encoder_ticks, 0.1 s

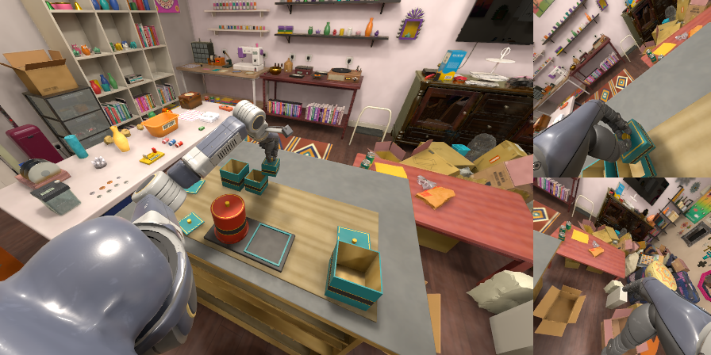R joints 50 97 -38 67 57 -105 17, 561 -404 382, 0 0 -100, 97 -25 -1, 96, tips 15 -12 123, 21 106 124, 4 106 125, -13 107 122, -28 104 102. L joints 56 74 -60 77 52 -78 22, 610 391 170, 2 0 -100, -98 -20 -2, 4, tips 15 -34 124, 25 -53 126, 6 -53 126, -10 -43 56, -22 -42 51. Torso joints 576. Base. Head 36 40. Camera 104 48 587, 62 45 -64, 58 -81 0
2621,3153,1610,2809,2697,851,2246,96,15,-12,123,21,106,124,4,106,125,-13,107,122,-28,104,102,2687,2895,1360,2929,2638,1160,2299,4,15,-34,124,25,-53,126,6,-53,126,-10,-43,56,-22,-42,51,576,0,0,2048,2453,2503

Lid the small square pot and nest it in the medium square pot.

2621,3153,1610,2809,2697,851,2246,96,15,-12,123,21,106,124,4,106,125,-13,107,122,-28,104,102,2749,2887,1396,2909,2715,1169,2143,0,17,-47,121,22,-44,122,5,-49,123,-11,-42,56,-21,-41,51,576,0,0,2048,2451,2502
